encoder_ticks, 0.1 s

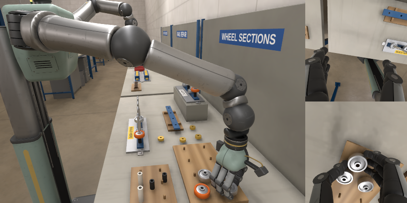R joints 84 37 -126 38 -59 26 -101, 623 -504 33, 0 0 -100, -93 -37 0, 43, tips 0 -28 144, 23 26 145, 0 33 146, -23 25 145. L joints 147 57 -140 126 -74 22 -121, 425 330 302, 0 0 -100, 0 -100 0, 126, tips 0 76 145, 23 -74 147, 0 -74 147, -23 -74 147. Torso joints 849. Base. Camera 332 -915 488, 15 93 -35, 98 -17 -5
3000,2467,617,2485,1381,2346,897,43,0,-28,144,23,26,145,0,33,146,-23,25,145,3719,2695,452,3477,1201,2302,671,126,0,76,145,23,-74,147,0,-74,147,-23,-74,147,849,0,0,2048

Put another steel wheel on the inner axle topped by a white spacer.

3015,2479,620,2507,1370,2336,897,28,0,-13,140,23,20,144,0,20,144,-23,20,145,3720,2696,452,3479,1200,2302,672,126,0,76,145,23,-74,147,0,-74,147,-23,-74,147,849,0,0,2048
